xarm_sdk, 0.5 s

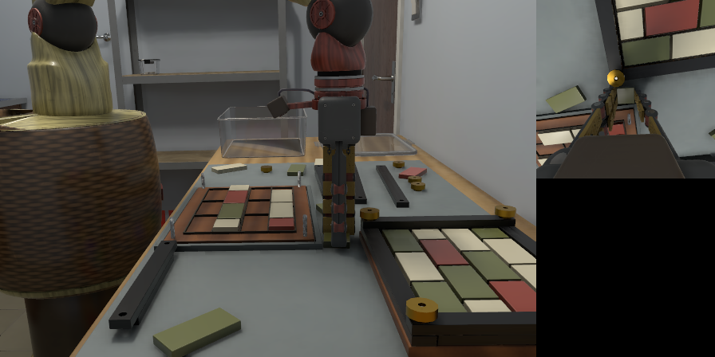R 407 -540 39, 0 0 -100, -41 -91 0, 35. Camera 140 -1132 268, 26 93 -24, 96 -28 -3
arm.set_servo_cartesian([406.8, -539.7, 38.5, 179.9, -0.2, -23.9])
arm.set_gripper_position(225)

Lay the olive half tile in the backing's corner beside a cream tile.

arm.set_servo_cartesian([407.6, -538.0, 56.3, 179.9, -0.2, -23.9])
arm.set_gripper_position(141)
